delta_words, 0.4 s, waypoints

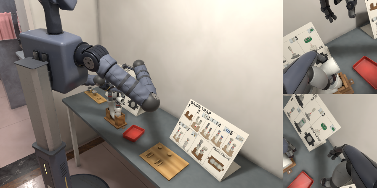R 14 708 1271, -7 99 -14, 39 16 91, 62, tips 15 9 124, 24 86 125, 6 85 125, -10 40 66, -21 39 59. L -123 814 1288, 17 97 -15, -74 3 -68, 9, tips 22 -36 121, 22 -54 122, 8 -66 125, -10 -43 56, -22 -42 51. Base. Camera 1001, 2 50 87, 100 -3 0

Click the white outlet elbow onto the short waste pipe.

R left 1 close 1t500500500i500501500m500500500l500500500 L left 2 up 3 near 1 cw 1 tipleft 1 close 9t496480492i499506497m498521490r500501501l501500500 B500500500
